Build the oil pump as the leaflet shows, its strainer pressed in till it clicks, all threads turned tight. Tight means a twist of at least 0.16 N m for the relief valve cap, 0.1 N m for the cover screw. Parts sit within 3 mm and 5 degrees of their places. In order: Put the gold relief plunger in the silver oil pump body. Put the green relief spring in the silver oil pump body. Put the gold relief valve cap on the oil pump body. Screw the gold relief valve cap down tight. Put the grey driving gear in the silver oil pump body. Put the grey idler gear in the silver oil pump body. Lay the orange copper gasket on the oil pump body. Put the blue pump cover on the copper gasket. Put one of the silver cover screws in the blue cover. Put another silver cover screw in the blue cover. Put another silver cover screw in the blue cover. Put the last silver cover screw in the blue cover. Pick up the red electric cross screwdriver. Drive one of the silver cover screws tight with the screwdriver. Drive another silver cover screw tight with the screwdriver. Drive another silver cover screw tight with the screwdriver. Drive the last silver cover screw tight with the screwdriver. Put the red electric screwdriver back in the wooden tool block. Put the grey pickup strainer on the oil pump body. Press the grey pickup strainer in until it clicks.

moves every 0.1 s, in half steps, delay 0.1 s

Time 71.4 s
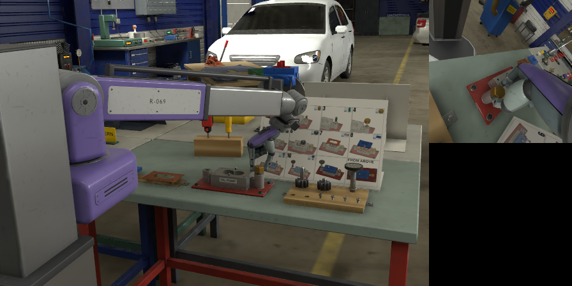C515 R534616615500600501400501491006t514532623i516573623m507532570r492529564l483531557e542562604

Rt502513496i500496499
Rt502514496
Rt501511496i500490499m499504517r499502513l499502514
R494496498500500500500t502515494i501484498m500503514r499502510l500501511
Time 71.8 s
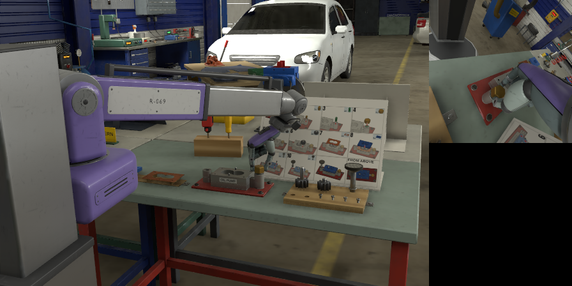C515 R534616615500600500401500489005t514532623i515573623m507532570r492529564l483531557e542562605

Rt503521491i503477496m500501506r499501504l501501505
R496498499t503523491m500499496r500499496l502500496
R497500498499514502500t503522491r500499496l502500496
R498500496500556500500i502480496m500499496r500499496l501500496
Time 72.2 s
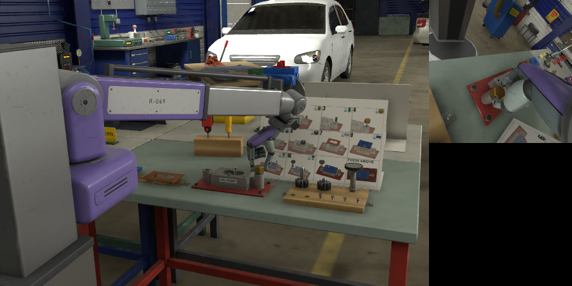C515 R534616615501600500401501489006t514531623i516570623m507534579r492530572l483531563e542562605

R498498496502598501500m500499496r500499496l501500496
R498498496502624501500
R497498498502628501500m500499496r500499496l500500497
R497498498502630501500m500499496r500500496
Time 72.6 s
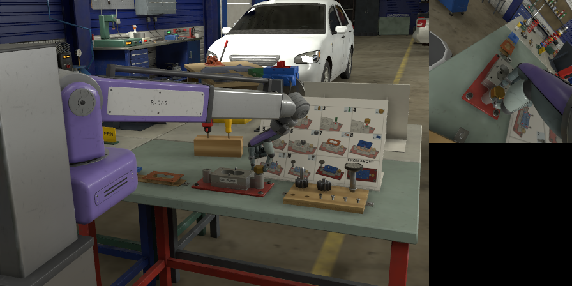C515 R534617615500600499412501548005t514531623i516570623m507533575r492529568l483531559e541562593

R497498498502632501500
R498498499503632499500m500500497r500500497
R498498499503620499500
R498498499503592499500
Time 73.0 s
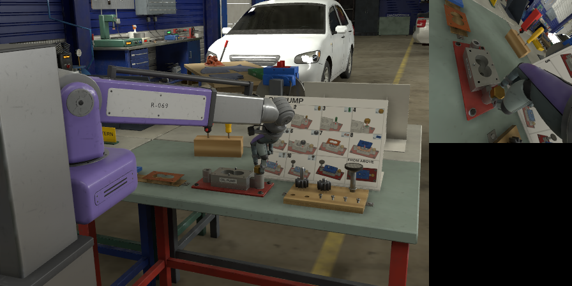C515 R533617614500600499477501597005t514530623i516570623m507532571r492528565l483531557e526561576

R500498500503566499500
R500498500501548498500
R500498500500490500500
hold
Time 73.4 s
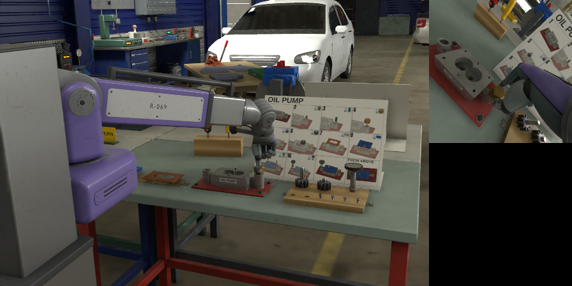C515 R533617614500600500518500598005t514530623i516570623m507532570r492528564l483531557e513561571

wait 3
Rt501516495i502487498l501500500
Rt500505499i500496500r500500499l501500500
Rt500499500i500501500r500500501l500500501
Rr500500501l500500501
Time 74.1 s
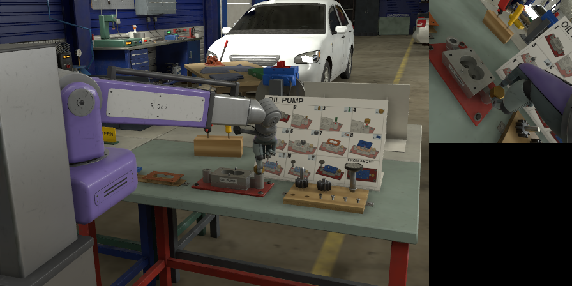C515 R533616614499600500505500600007t515529623i515571623m507532570r492528565l483531557e516561572

R498498499t500500499i500501500r499500500
Rt500500499i500501500r500500499
Rt500497500i500503500
Rt500491500i500507500m500500503r500500503l500500502
Rt500491500i500507500m500502511l500500508
Rt500494499i500503499m500502508r499502509l500500506
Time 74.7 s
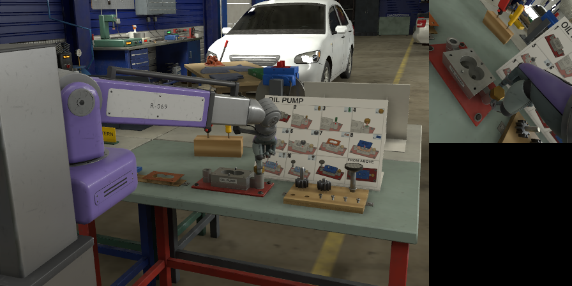C515 R533616614499600500505500600016t515523623i515576623m507532572r492528567l483531558e516561572

Ri500499500m500501505l500501508
R502500501i500497500m500501503r500501505
R503502502501484498500m500501503r500501503l500502504
R503502502501452498500r500501503l500501502
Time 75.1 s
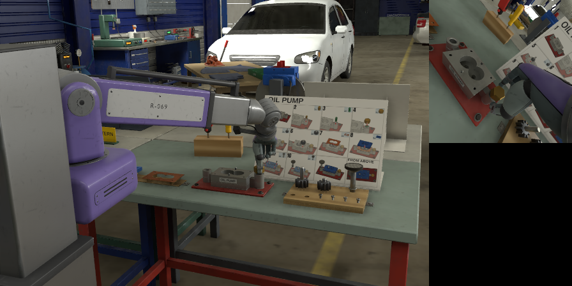C515 R533617615499600500504500600021t515519622i515576623m507534580r492530575l482532567e516561572

R503500499500422500500m500501503l500501502
R501498498500406500500m500501503
R500498500500402500500l500500503
R500498500499400502500m499501503l500500501
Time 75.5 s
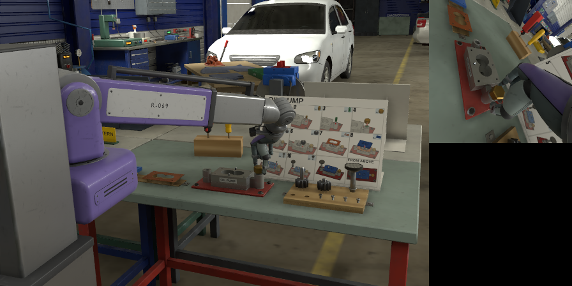C515 R534617615501600500457500590021t515519622i515575623m507535583r492531578l482533569e527562576

R500498500499416502500m499501503l500500501
R500498500499450502500l500500501
hold
hold
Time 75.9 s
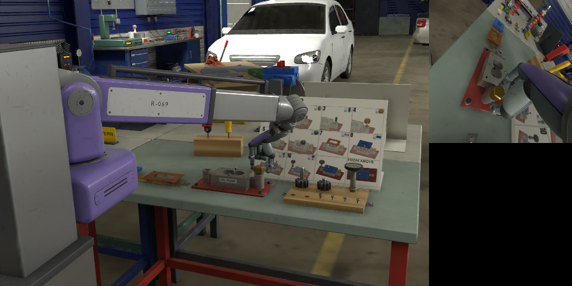C515 R534617615500600500421500562021t515519622i515575623m506536586r491531578l482532570e537562586

hold
Rt500503500i500492500
Rt500505500i500490499
Ri500491499
Rt500504500i500498500
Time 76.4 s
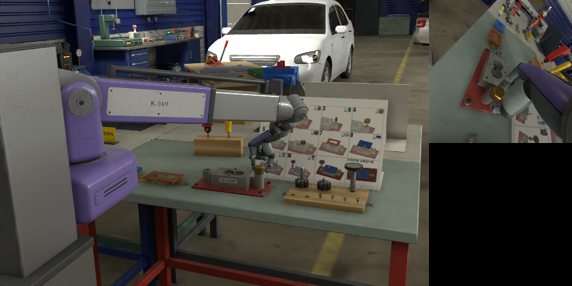C515 R533617615500600500421500562016t515522622i515570623m506536587r491531578l482532570e538562586

Rt500504500i500501500
R501498498500508500500t500504500
R499498497500546500500t500504500
R499500497500590500500t499504500i500499500
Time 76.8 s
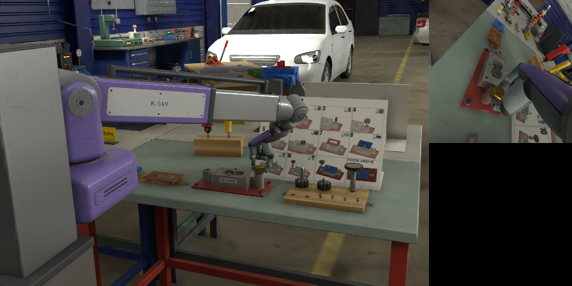C515 R534617615500600500423500564012t516527622i515571623m506536587r491531578l482532570e538562586

R498498496500618500500t499504500
R497498498501628498500t500501500i500494500
R497498498501628498500t501507498i501487499m500499498r500500498l501500499
R498498499501628498500t502514495i502480496m501498496r500499496l501499496
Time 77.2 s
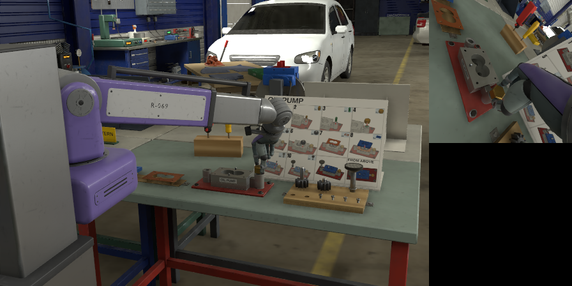C515 R533617615499600499486501599011t514528622i515571623m506536587r491531578l482532570e524561575

R498498499501622498500t503519493i503478495m501498496l502499496
R497498501502618497500m501498496r500499496l502499496
R496498499501612496500m500498496r500499496l502500496
R497498501499608497500m500498496r500499496l501499496
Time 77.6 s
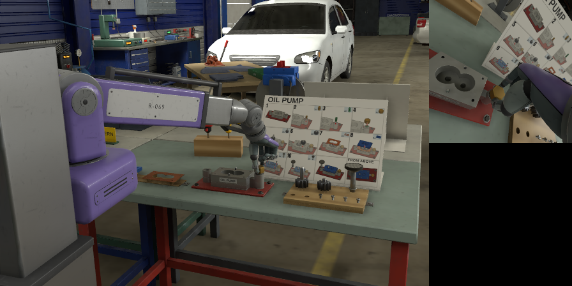C515 R533617614498600499560501580008t515528622i515568623m507534582r492530574l483531565e504561573

R496498502499608497500m500499496r500499496l501499496
R498498503499616497500m500499496r500499496l500499496
R499498502499622497500m500499496r500499496
R501498503499628497500t504518494m500499496r500499496l500500498
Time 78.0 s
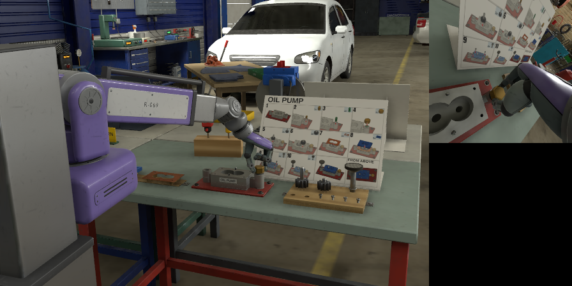C515 R533617614498600500598502520007t514528622i515568623m507532577r492529570l484530560e492561584

R501498503498628499500i503480496m500499496r500499496l500501498
R502498504498628499500
R502498504498628499500m500500497r500500497
R502498504497628501500
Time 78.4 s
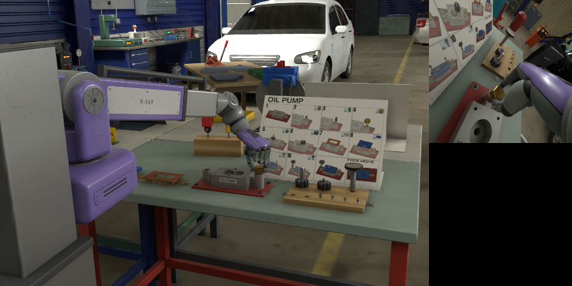C515 R533617615499600501581501441007t513527622i516567623m507531573r492528566l483531557e493562604

R502498504497628501500t506520493i502483496m500501498r500501498
R502498504497628501500
R502498504497610501500
R503496502499568502500
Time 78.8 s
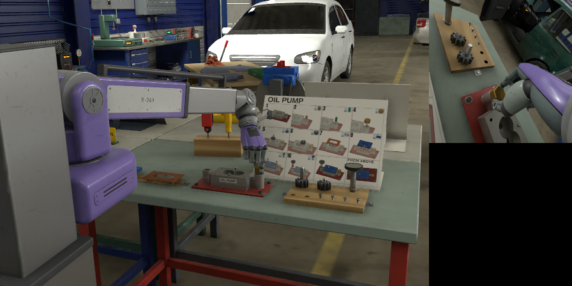C515 R533617615501600500512500401007t513528622i515567623m507532571r492528565l483531557e508562621

R503496502
hold
hold
Rt504512496i502489498
Rt500502500i500498500r500500499
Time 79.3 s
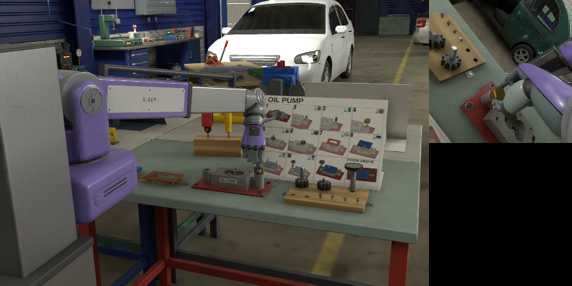C515 R533617615500600500492500400007t514528622i515568623m507532571r492529565l483531557e516563623

Rt500499500i500501500r500499500
R502496501500494500500r499500500
R500498500500456500500t501499500r500501500
R498500499500414500500t501499500i500501500r500501500
R498500499500386500500t500496500i500503500
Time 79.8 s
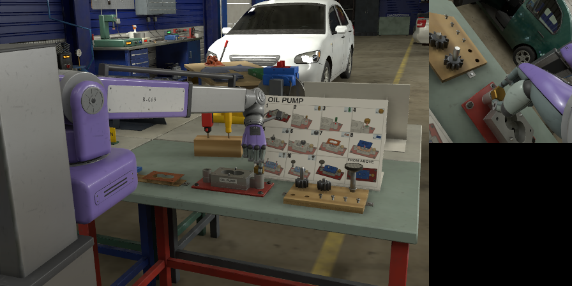C515 R533617615500600500501500400010t513527622i515570623m507532571r492528565l483531557e514562623

R498498499500376500500t500493500i500507500m500501507r500500503l499501504
R499496497501374498500t501494500i500507499m500501506l500500508
R498496496501374498500i500503500m499503511r499502509l500499508
R498498496501376498500l500500508
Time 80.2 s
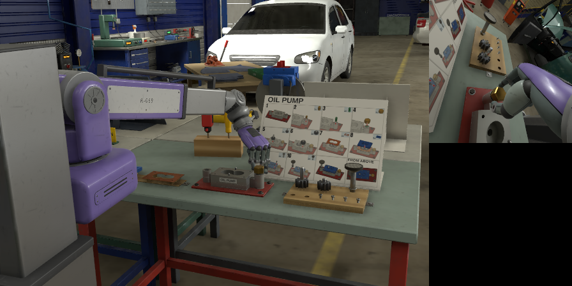C515 R533617615499600500570501428018t514521622i515576623m507533576r492529568l482531560e498562612

R498500496501376498500i500498500r499502506l500502504
R498498496501376498500m500501503l500502504
R498498496503376499500m500501503r500500502
R499498497503382499500
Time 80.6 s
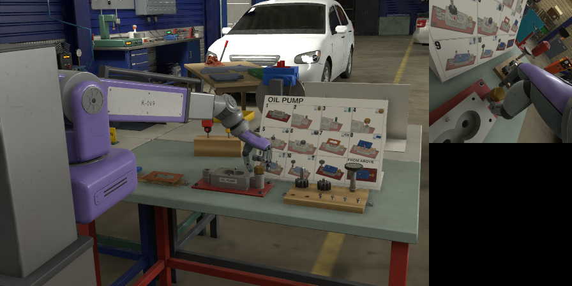C515 R533617615499600499600501500021t515520622i515576623m506535583r491531576l482532567e491561592

R502498497503386499500m500501502r500500501l500500502
R502496497503390499500m500500502
R502496497503392499500m500500502
R501498498503390499500l500500501
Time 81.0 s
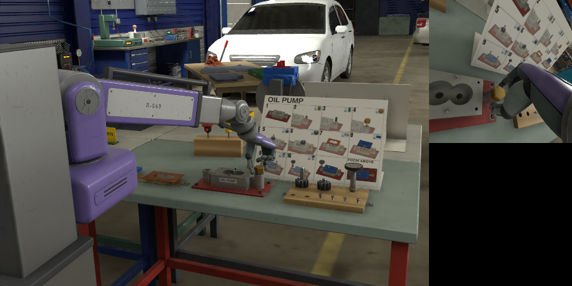C515 R533617615499600498573502568021t515520622i515575623m506536586r491531578l482532570e498561577

R503498499504384501500
R503498499503378502500
R503498499503374502500
R502498501502374501500
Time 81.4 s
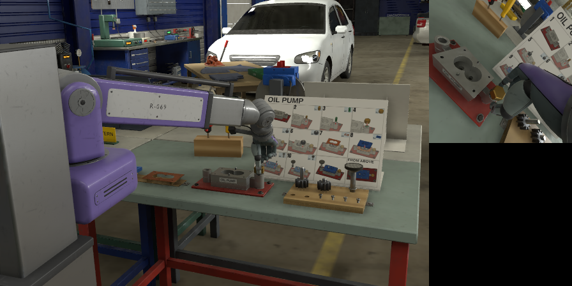C515 R533617614500600499508501600021t515519622i515575623m506536587r491531578l482532570e515561572

R502498501501374503500
R502498501501376503500
R502498501501374503500
R500498500501394503500
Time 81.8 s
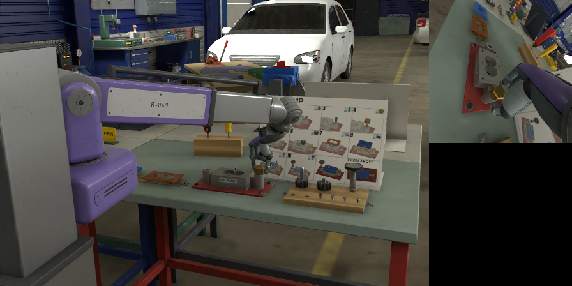C515 R534617615501600500434501575021t515520622i515575623m506536587r491531578l482532570e534562582

R500496500498438503500
hold
hold
R498498499500500500500
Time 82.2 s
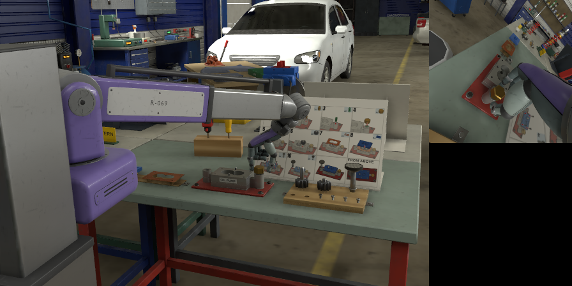C515 R534617615500600500407500536021t515520622i515575623m506536587r491531578l482532570e541562593

Rt500501500i500499500
Rt500505500i500495500
R500498500
Rt500505500i500495500
Rt500504500i500498500
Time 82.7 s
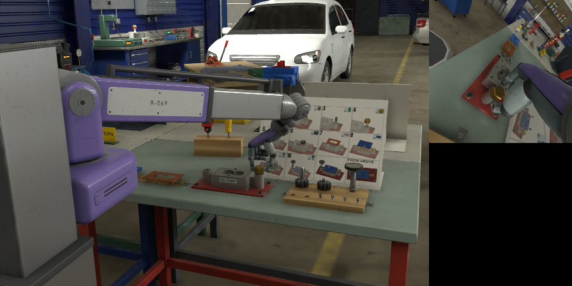C515 R534617615500600500407500536015t515523622i515572623m506536587r491531578l482532570e541562593

Rt500504500i499500500
Rt500504500i500500499
Rt500504500i500500499
R499500497500504500500t500504500i501500500
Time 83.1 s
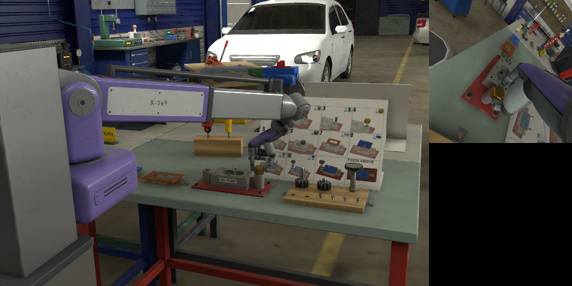C515 R534617615500600500407500536011t515528622i515572623m506536587r491531578l482532570e541562593

R499500497500542500500t500504500i500503500
R498500499500586500500t501505498i501496500m500500499r500500499
R497498498500618500500t501511496i501489499m500498496r500499496l501500497
R497498498501628498500t503517493i502482497l502499496
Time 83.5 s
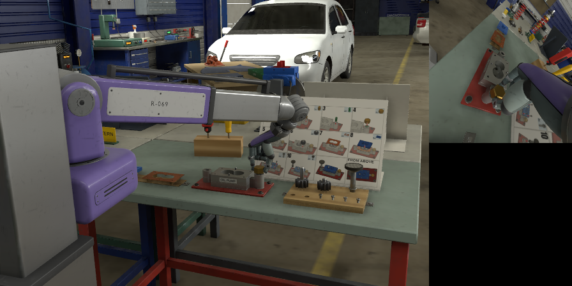C515 R534617615500600499424500565010t514530622i516572623m506536587r491531578l482532570e539562588

R497498498501632498500m500498496r500499496
R497498498501630498500t503519494i501483497m500498496r500499496l502500496
R497498498501630498500i501484497m500498496r500499496l501499496
R496496499502626497500t503519493m500499496r500499496l501499496
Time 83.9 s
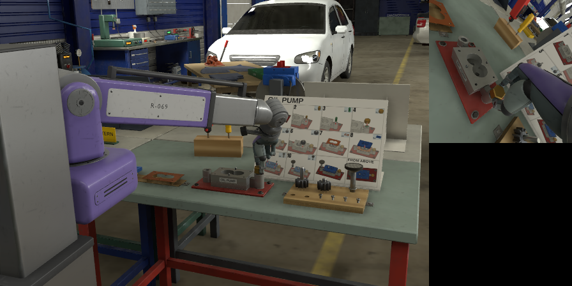C515 R534617614499600499498501600007t514530622i515570623m506533581r492530574l483531565e521562574

R497496501502598497500m500499496r500499496l501499496
R499496502504568498500m500499496r500499496l501500497
R501496503501544498500t503518494m500499496r500499496l501500497
R499496502501536498500m500499496r500499496l500500498
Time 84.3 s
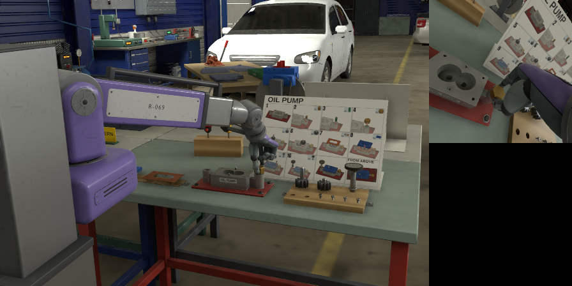C515 R533617614499600500554500584006t514530622i515570623m507532577r492529569l484530560e504561573

R499498502499536497500
R499498502501536498500t504519493i502485497m500500497r500500496l500501499
R499498502500536500500
R502498501500536500500
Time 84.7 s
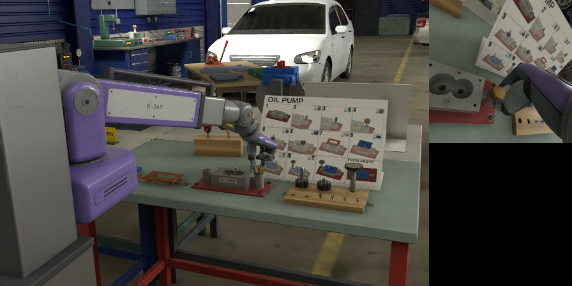C515 R533617614500600500572500570006t513529622i515570623m507532573r492528566l483531557e499561575

R501498503498536499500m500501498r500501497
R501498503498536499500
R499496502500536500500
R501496503501536498500
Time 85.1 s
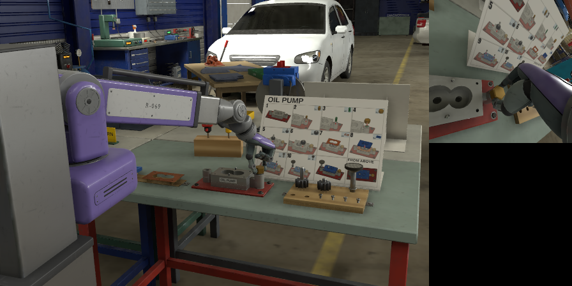C515 R533617614499600499586501552007t514529622i515569623m507533571r492529564l483531557e495561579

R501496503501538498500
R501496503501538498500
R501498503500558500500
R501498503500588500500
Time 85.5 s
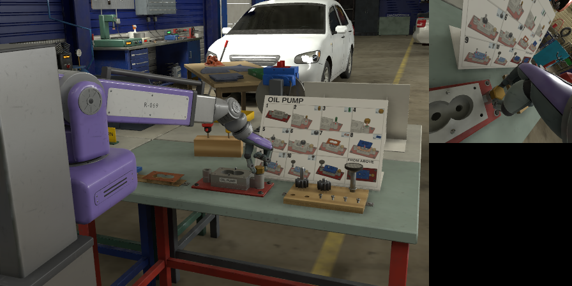C515 R533617614499600500596500529007t513529622i515569623m507533571r492529564l483531557e492561583

R501498503498616499500
R502498504498626499500
R502498504498630499500
R503498502498630499500
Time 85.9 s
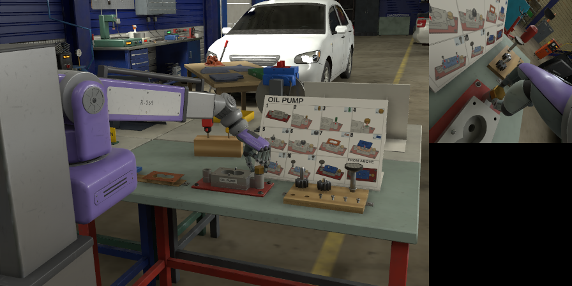C515 R533617615499600501591501458007t513529622i515569623m507533571r492529564l483531557e491562600

R503498502497630501500
R505498503497630501500
R504496501497600501500
R504496501497556501500t506520493m500500499
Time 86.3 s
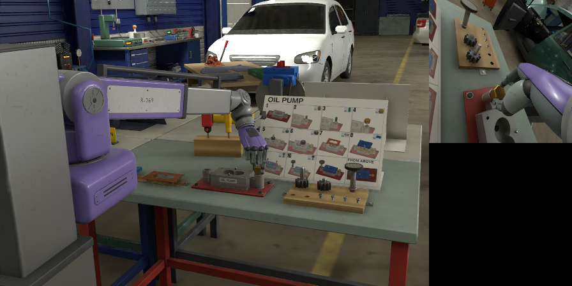C515 R533617615500600501531500405006t512530622i515570623m507533571r492529564l483531557e504562619

hold
hold
Rt507518494i502485497
Rt503509498i501493499r500500499l500500501
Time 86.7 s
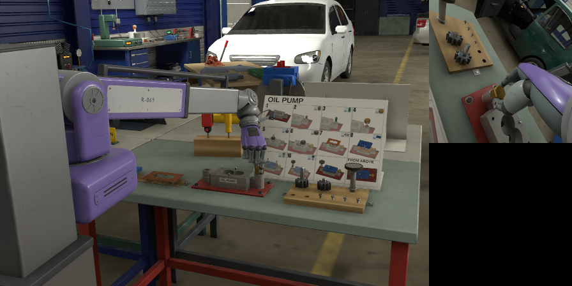C515 R533617615500600500516499401006t512530622i515570623m507533570r492529564l483531557e510563622

R504494498t499500500i500501500r500499500l499500500
Rr499500500l501500500
R501496498502492501500t500499500i500501500r500501500l501500500
R499498497502456501500i500501500r500501500l501500500
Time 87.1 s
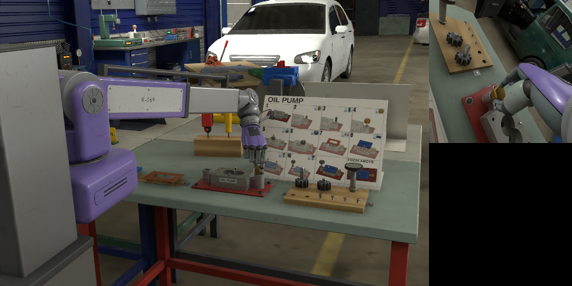C515 R533617615500600499516499401009t511528622i515571623m507533570r492528565l483531556e510562622

R499500497500414500500t501499499i500502500
R498500496500384500500t502495499i500505500m500500502r500500501l500500502
R498498496501376498500t502491499i500505500m500501507r499500507l499501505
R498498496501376498500t503491500i500503500m500501506r499501507l500499507
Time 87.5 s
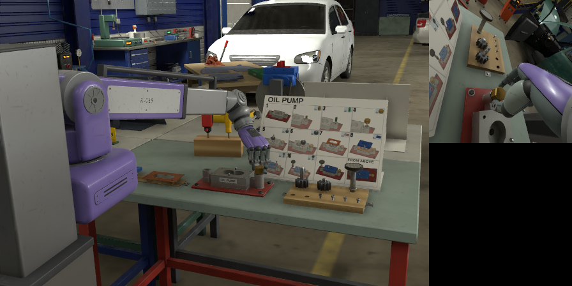C515 R533617615499600500565501424014t513524622i515575623m507533571r492529566l483531557e501562616

R498498496501376498500t502495500m500502510l500500507
R498498496501374498500t501499500i500499500m500502506r500502507l500501507
R498498496503376499500t500501500m499503505r500500505
R499498497503380499500m500501503r500501503l500502504
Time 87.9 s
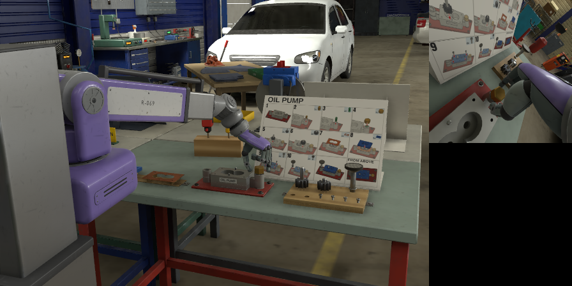C515 R533617615499600499600501495022t515518621i515577623m507535581r492531575l482531566e491561596

R502498497503382499500i500499500m500501503r500501502l500501504
R502498497503388499500
R502498497503390499500m500501503l500500502
R502498497503388499500l500500501
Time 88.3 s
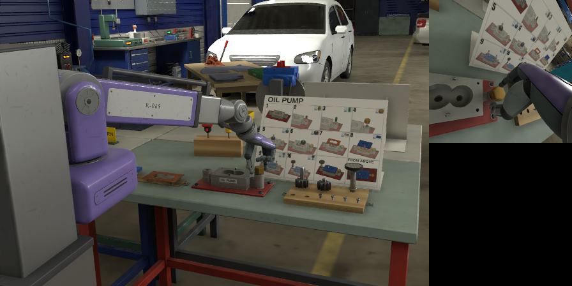C515 R533617615499600499577502564022t515519621i515576623m507536584r492532578l482533570e496561579

R504498498503382499500l500500501
R503498499504376501500m499500502
R502498501503374502500
R502496501503374502500
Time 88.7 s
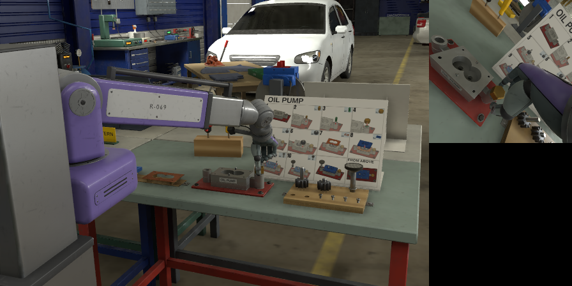C515 R533617614501600499511501599022t515519621i515576623m506536586r492532578l482532570e511561572

R502496501501376503500
R503498499501376503500
R502498501501376503500
R502498501501374503500
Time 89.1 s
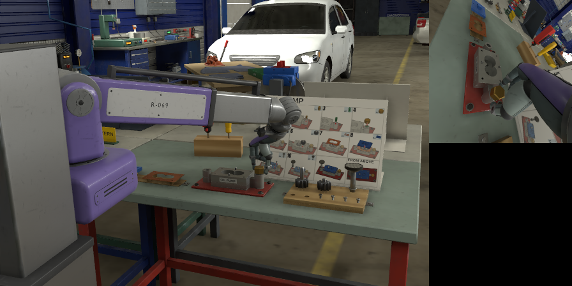C515 R534617615501600500436501577022t515519621i515576623m506536587r492532578l482532570e531562580

R499498502499374502500
R500498500499398502500
R499498502498444503500
R500498500498480503500
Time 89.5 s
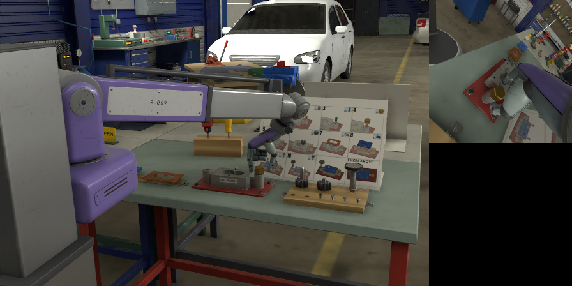C515 R534617615501600501401500516022t515519621i515576623m506536587r492532578l482532570e542562597

hold
hold
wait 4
R498498499501500498500
hold
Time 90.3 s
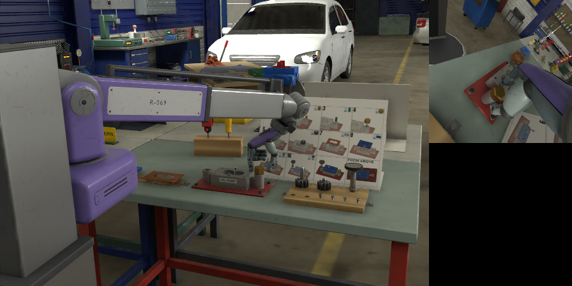C515 R534617615499600500401499512022t515519621i515576623m506536587r492532578l482532570e543563600

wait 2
Rt500503500i500498500
Rt500504500i500496500
hold
Rt500503500i500496500
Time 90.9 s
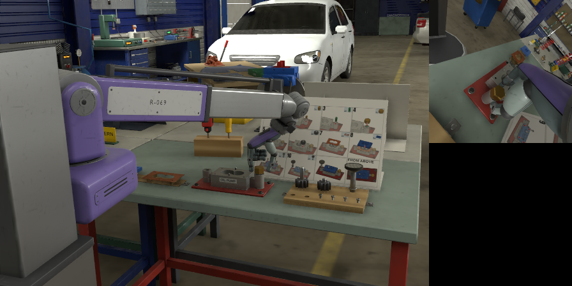C515 R534617615500600500401500512019t515521622i515574623m506536587r492532578l482532570e542563600

Rt500503500i500497500
Rt500503500i500496500
Rt500503500i500501500
Rt500503500
